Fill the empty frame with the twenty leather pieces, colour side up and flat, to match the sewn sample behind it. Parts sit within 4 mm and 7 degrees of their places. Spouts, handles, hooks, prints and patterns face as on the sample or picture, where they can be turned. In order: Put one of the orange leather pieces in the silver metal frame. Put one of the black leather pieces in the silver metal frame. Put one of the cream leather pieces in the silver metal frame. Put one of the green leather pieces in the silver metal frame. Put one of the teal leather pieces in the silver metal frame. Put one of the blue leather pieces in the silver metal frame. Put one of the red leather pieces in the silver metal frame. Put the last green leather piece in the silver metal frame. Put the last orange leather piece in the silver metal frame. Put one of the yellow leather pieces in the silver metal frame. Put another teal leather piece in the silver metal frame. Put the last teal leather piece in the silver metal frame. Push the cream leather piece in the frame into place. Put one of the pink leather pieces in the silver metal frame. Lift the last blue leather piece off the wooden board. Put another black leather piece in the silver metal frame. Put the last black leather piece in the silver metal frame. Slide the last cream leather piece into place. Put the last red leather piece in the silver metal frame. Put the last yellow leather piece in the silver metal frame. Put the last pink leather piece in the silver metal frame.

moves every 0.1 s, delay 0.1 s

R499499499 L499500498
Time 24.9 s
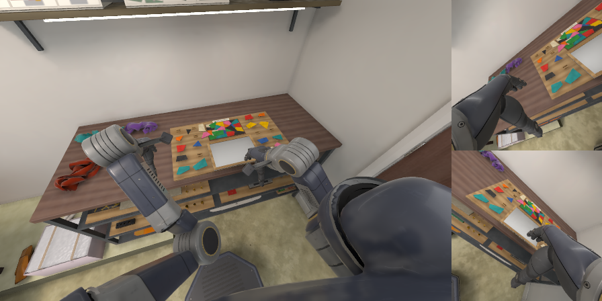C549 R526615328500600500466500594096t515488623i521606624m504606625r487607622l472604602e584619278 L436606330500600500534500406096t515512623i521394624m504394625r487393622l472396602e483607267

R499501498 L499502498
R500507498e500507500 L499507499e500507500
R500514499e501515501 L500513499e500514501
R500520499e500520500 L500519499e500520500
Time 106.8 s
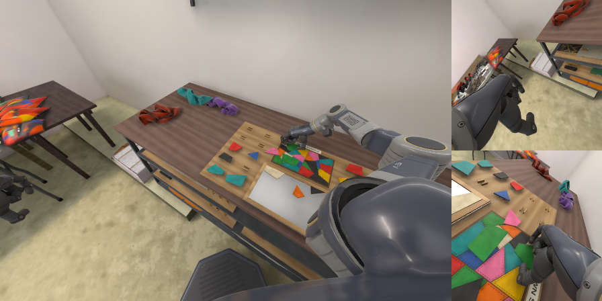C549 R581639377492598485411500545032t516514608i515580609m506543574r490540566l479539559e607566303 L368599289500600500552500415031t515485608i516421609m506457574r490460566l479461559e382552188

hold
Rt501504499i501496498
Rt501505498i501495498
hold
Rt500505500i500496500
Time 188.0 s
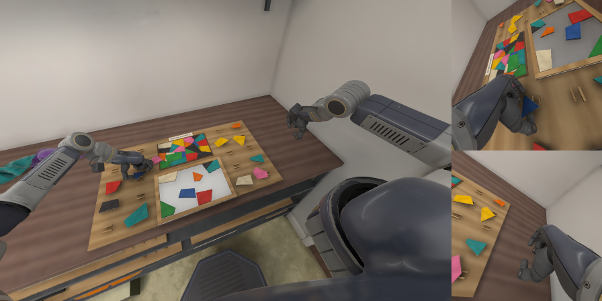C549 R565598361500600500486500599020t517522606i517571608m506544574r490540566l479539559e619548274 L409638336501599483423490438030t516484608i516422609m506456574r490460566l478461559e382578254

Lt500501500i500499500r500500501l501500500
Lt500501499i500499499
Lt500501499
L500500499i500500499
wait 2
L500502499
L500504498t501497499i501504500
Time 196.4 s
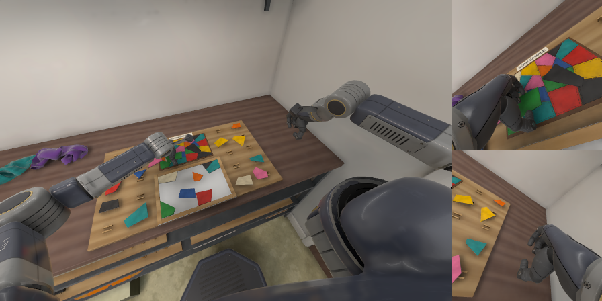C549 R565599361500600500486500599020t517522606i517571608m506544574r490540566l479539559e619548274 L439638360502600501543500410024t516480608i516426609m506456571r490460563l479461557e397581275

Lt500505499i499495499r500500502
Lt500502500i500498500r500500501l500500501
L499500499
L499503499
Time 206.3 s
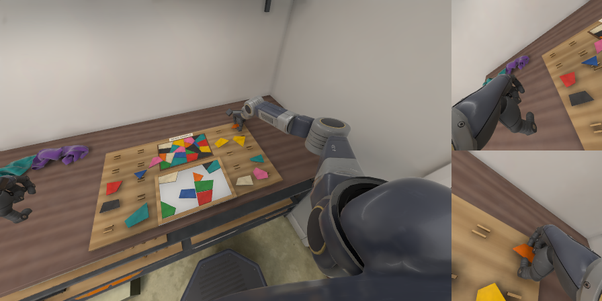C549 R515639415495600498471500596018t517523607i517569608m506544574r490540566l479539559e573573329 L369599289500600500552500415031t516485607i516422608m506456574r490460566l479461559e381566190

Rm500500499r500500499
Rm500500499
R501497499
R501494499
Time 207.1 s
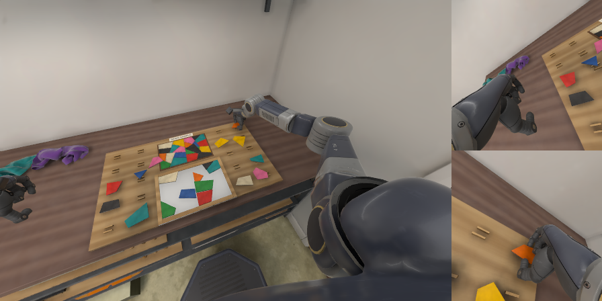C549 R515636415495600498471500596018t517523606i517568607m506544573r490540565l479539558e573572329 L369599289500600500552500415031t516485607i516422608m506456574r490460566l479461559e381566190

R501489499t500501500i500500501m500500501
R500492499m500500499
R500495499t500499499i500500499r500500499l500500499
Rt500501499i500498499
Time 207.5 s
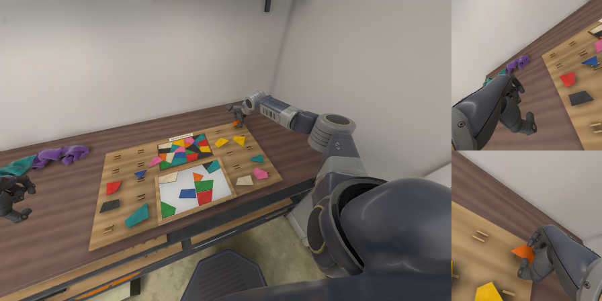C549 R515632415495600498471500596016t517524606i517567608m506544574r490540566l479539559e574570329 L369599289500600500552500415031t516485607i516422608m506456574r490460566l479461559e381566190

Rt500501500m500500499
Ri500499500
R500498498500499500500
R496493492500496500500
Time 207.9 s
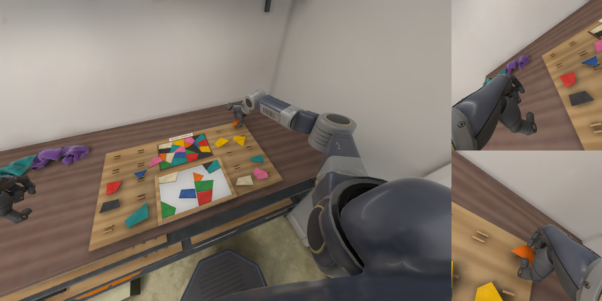C549 R515632415495600498471500596016t517525606i517567608m506544572r490540565l478539558e574570329 L369599289500600500552500415031t516485607i516422608m506456574r490460566l479461559e381566190

R491488485500492500500
R481487472499487499500r500501499e508493498
R472488461499483499500e508494498
R467491453498481499500e507497497
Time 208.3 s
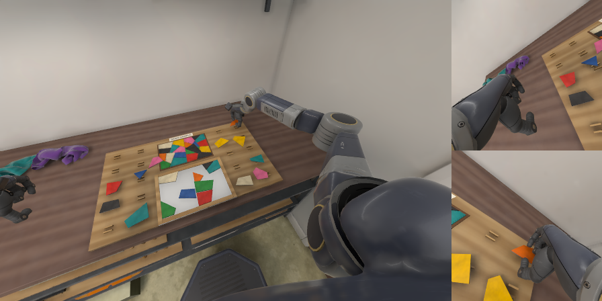C549 R509627406496600497457501590016t517525606i517567608m506544572r490540564l478539558e578567328 L369599289500600500552500415031t516485607i516422608m506456574r490460566l479461559e381565190

R465494449498479500500e503499499
R463497448498478500500e500501500 L501500499
R464498448498478500500e496502502
R463499447497478501500e491504504
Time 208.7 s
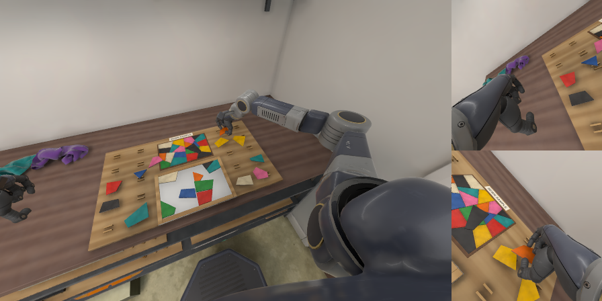C549 R493624384498600494431503572016t517525606i517567608m506544572r490541564l478539558e579567328 L369599289500600500552500415031t516485607i516422608m506456574r490460566l479461559e381565190

R463500448497478501500e488505505
R463501448497478501500e484507506
R464502448497478501500e480508507
R463502448497478501500e478508507
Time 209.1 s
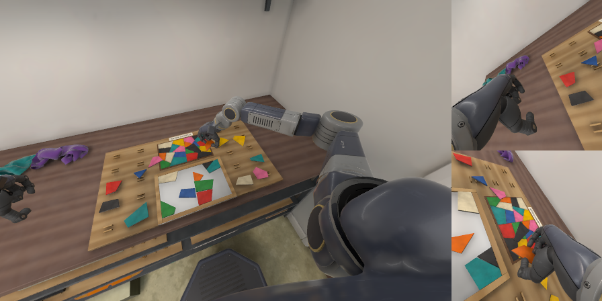C549 R477625361501599490411505545016t517525606i517567608m506544572r490541564l478539558e573569330 L369599289500600500552500415031t516485607i516422608m506456574r490460566l479461559e381565190

R463503448497479501500e475510507
R464504448497479502500e471509507
R464505448497478502500e467510506
R464507449497478502500e464513504
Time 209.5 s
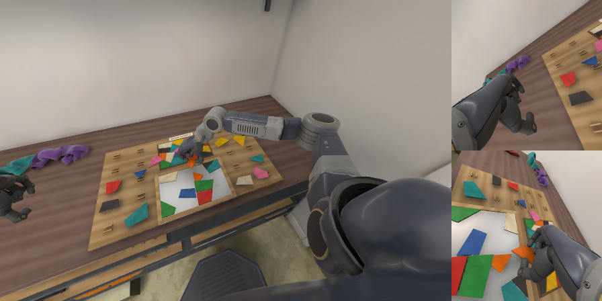C549 R463626341503599486402505517016t517525606i517567608m506544572r490541564l478539558e564572332 L369599289500600500552500415031t516485607i516422608m506456574r490460566l479461559e382565190

R465508450496479502500e461514502
R468509454496481502500e463513500
R473510461497484502500e467511498
R482512473498488502500
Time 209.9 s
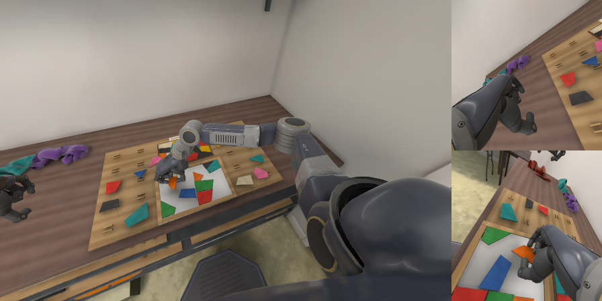C549 R446630317506598482402502482016t517525606i517567608m506544572r490541564l478539558e544578333 L369599289500600500552500415031t516485607i516422608m506456574r490460566l479461559e382565190

R490511483499492502500
R496507492
R499502498500499501500
hold
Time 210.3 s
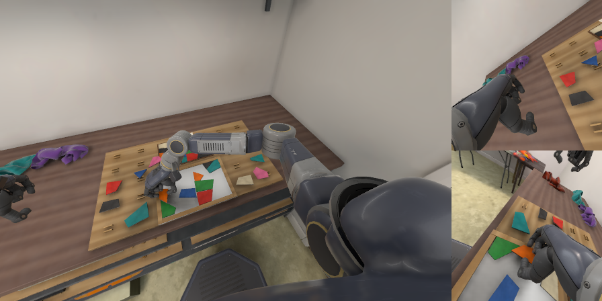C549 R442634311506598481404500472016t517525606i517567608m506544572r490541564l478539558e540581332 L369599290500600500552500415031t516485607i516422608m506456574r490460566l479461559e382565190

R501499499
hold
R502501500500499500500
R502503500500498500500
R501504499
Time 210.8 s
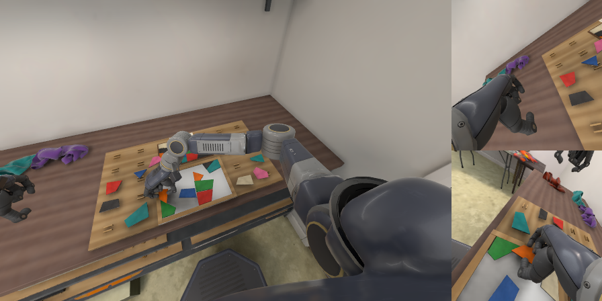C549 R442635311506598481404500470016t517525606i517567608m506544572r490541564l478539558e540581332 L369599289500600500552500415031t516485607i516422608m506456574r490460566l479461559e382565190

R501503499
hold
R502500500
hold
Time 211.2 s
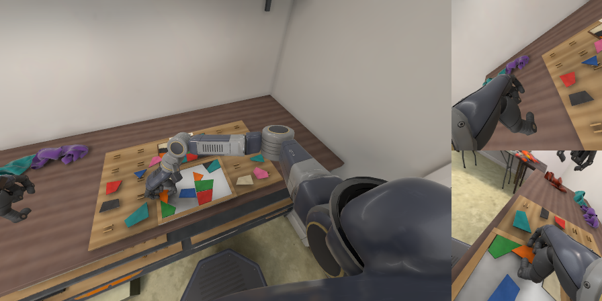C549 R442636311506598481405500470016t517525606i517567608m506544572r490541564l478539558e540582331 L369599289500600500552500415031t516485607i516422608m506456574r490460566l479461559e382565190

R501500499t500499500i500501500
Rt500497500i500502500
Rt500496500i500504500
Rt499496500i499506500m500500501r500500501
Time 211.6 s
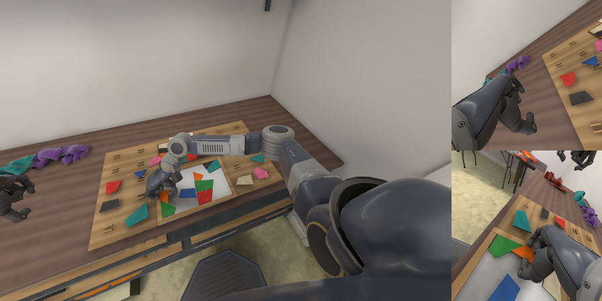C549 R442636311506598481405500470018t517523606i517569608m506544572r490541564l478539558e540582331 L369599289500600500552500415031t516485607i516422608m506456574r490460566l479461559e382565190

Rl500500501
Rt500499500m500500501r500499501
Rm500500501r500499501
R501495500r500500501
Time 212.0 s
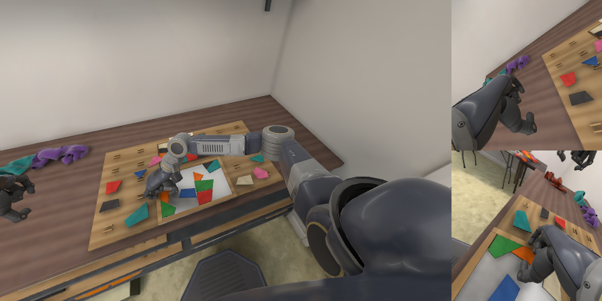C549 R442636311506598481405500470024t516520606i516574608m506543573r490541565l478539559e540582331 L369599289500600500552500415031t516485607i516422608m506456574r490460566l479461559e382565190

R502490500500498501500t500497500i500504499
R505482502502490503500t499490508i499512511
R510476506504481504500t499487515i499513517
R518474514506473505500t499488516e500488504
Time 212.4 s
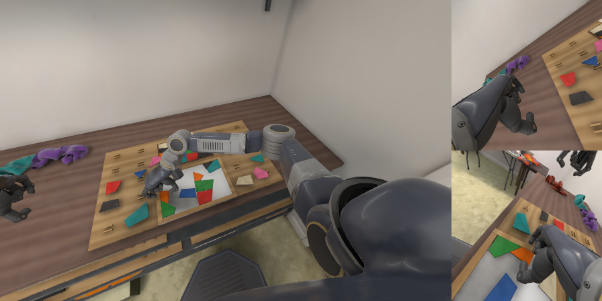C549 R443631312505599484408498460035t516514612i515583616m506543574r490540566l478539559e540580332 L369599289500600500552500415031t516485607i516422608m506456574r490460566l479461559e382565190

R526477520507467505500t500493509i500503506e501487504
R532482527508464505500t501497503i500502502e500486504
R536487530508461504500t500498501
R539492532509460502500
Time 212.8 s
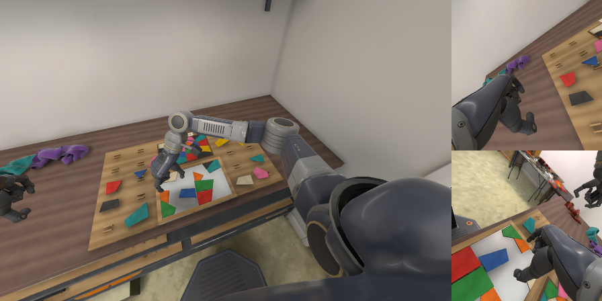C549 R452622320503600495434498425048t516504624i515590625m506543574r490540566l478539559e541576333 L369599289500600500552500415031t516485607i516422608m506456574r490460566l479461559e382565190

R539497531510460500500t499499500
R535504528510464499500e496487502
R529509524508469498500e494487502
R520513516507476498500
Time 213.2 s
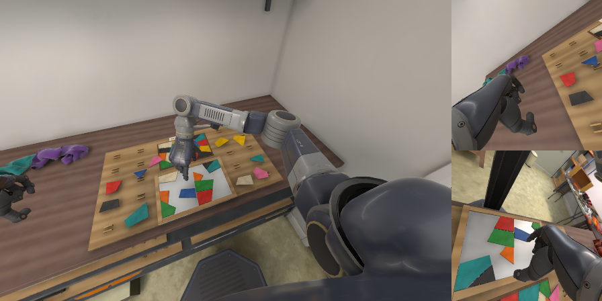C549 R469622336499599511491511401050t515503625i515591626m506543574r490540566l478539559e540569334 L369599289500600500552500415031t516485607i516422608m506456574r490460566l479461559e382565190

R511513508505484498500
R506508503503492498500
R503503500
R501500499500500500500
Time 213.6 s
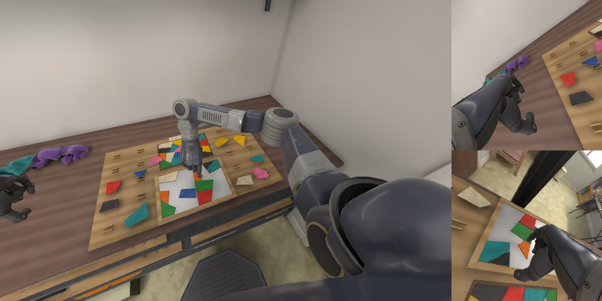C549 R473626340498599516512517402050t515503624i515591626m506543574r490540566l478539559e539569334 L369599289500600500552500415031t516485607i516422608m506456574r490460566l479461559e382565190

hold
R501499499500501501500
R502497500499506502500
R504494502499514503500
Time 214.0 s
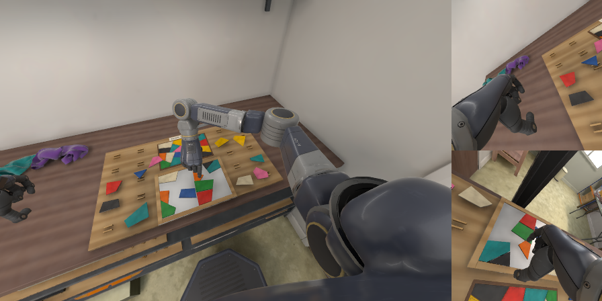C549 R473626339498599516510517402050t515503624i515591626m506543574r490540566l478539559e540570334 L369599289500600500552500415031t516485607i516422608m506456574r490460566l479461559e382565190

R507493506498523504500
R510493509497531505500e532506499
R512494511496536506500e540507496
R513494512496538507500e542510493
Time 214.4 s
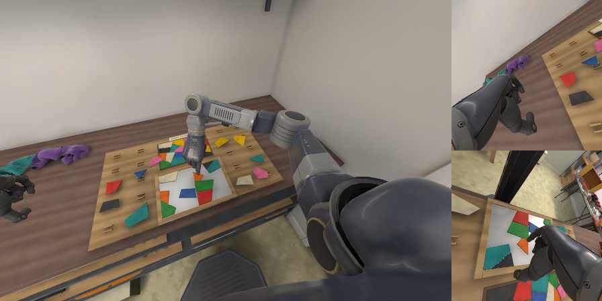C549 R476623343497599514471512405050t515503624i515591626m506543574r490540566l478539559e554572334 L369599289500600500552500415031t516485607i516422608m506456574r490460566l479461559e382565190

R513495512496539506500e542513489
R513497512496540505500e541513486
R513497513496540505500e538513484
R514497513495539505500e535510483
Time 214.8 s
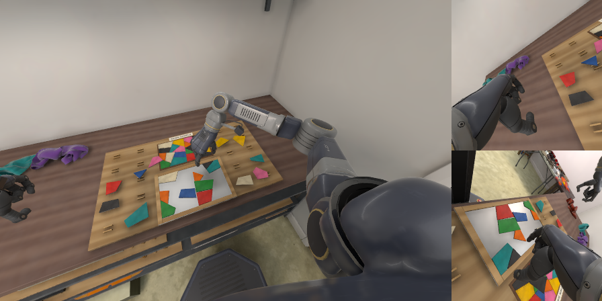C549 R481622348496599510422503438050t515503624i515591626m506543574r490540566l478539559e572578328 L369599289500600500552500415031t516485607i516422608m506456574r490460566l479461559e382565190

R514498513495539505500e532507483
R513499513495540504500e529505483
R513499512495540503500e525501485
R513499512495539503500e521498487
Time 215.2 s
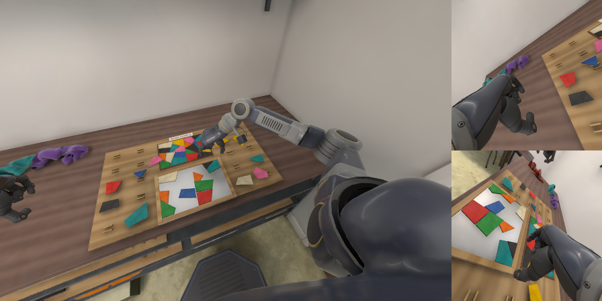C549 R486621354494600506401495486050t515503624i515591626m506543574r490540566l478539559e582580323 L369599289500600500552500415031t516485607i516422608m506456574r490460566l479461559e381565190

R513500513494539503500e516496490
R513500513494540502500
R513500512494540502500
R512501512494540502500
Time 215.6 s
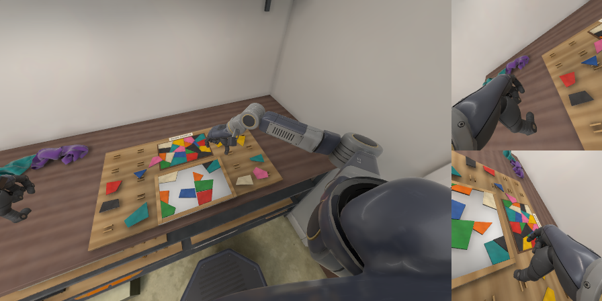C549 R492621360493600501414493551050t515503624i515591626m506543574r490540566l478539559e591578317 L369599290500600500552500415031t516485607i516422608m506456574r490460566l479461559e381565190

R512501513494541501500
R512501513493541500500e489502508
R513502513493540500500e484500511
R513502513494540499500e480501513
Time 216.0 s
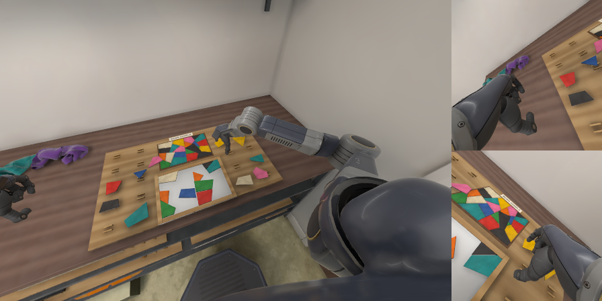C549 R496622365490599497453498588050t515503624i515591626m506543574r490540566l478539559e588580319 L369599290500600500552500415031t516485607i516422608m506456574r490460566l479461559e381565190

R513503513493540499500e476501515
R512504513493540498500e473500516
R512506512493540498500e469499516
R511507511492539498500e470499514
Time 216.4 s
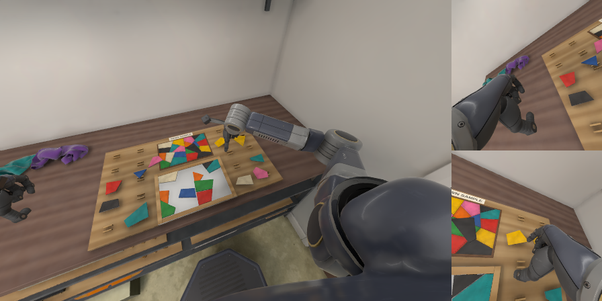C549 R502623372489599493519509598050t515503624i515591626m506543574r490540566l478539559e576580326 L369599289500600500552500415031t516485607i516422608m506456574r490460566l479461559e381565190

R510508509493535497500
R507508506494530497500
R504508503496523498500
R503506501497516499500
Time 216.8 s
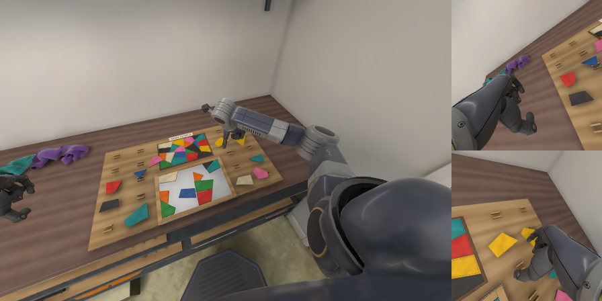C549 R505627375488599489561516578050t515503624i515591626m506543574r490540566l478539559e567580329 L369599289500600500552500415031t516485607i516422608m506456574r490460566l479461559e382565190

R502503500498508499500
hold
hold
hold
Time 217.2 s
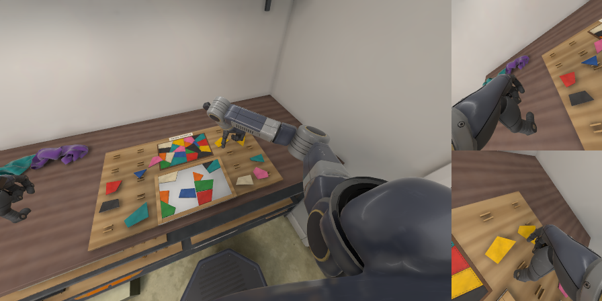C549 R506628376487598488572517568050t515503624i515591626m506543574r490540566l478539559e563581330 L369599289500600500552500415031t516485607i516422608m506456574r490460566l479461559e382565190

hold
hold
R501500500
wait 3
R501505500501501500500
R501509501
R501509501
